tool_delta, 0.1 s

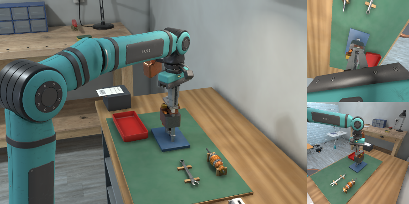R 68 539 1136, 0 100 1, -71 1 -71, 9. Camera 728, 0 43 90, 100 1 0

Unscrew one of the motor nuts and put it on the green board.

R501500499499501433491
